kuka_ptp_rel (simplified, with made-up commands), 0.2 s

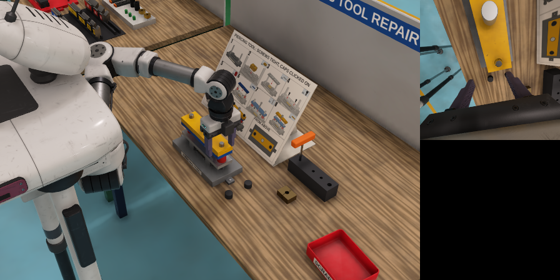R joints -67 104 81 127 74 89 30, 615 16 151, 0 1 -100, 100 0 0, 70. Torso joints 661. Base. Camera -26 -871 1140, 42 62 -66, 82 -57 -1

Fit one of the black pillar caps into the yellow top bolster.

PTP_REL {A1 4.52, A2 -0.98, A3 4.14, A4 2.17, A5 3.39, A6 -3.04, A7 -5.89}
